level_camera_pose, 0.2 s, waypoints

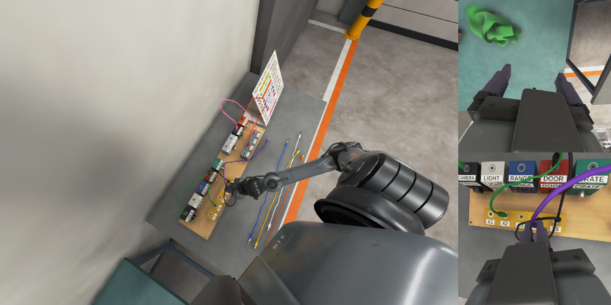R -1 852 120, -54 84 7, 23 7 97, 13. L -447 752 -495, 0 100 0, 71 0 71, 94. Base. Head -45 68. Camera 975, 0 93 37, 100 0 0
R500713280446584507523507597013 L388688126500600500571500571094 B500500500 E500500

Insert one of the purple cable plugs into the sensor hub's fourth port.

R496719281445583513524500597000
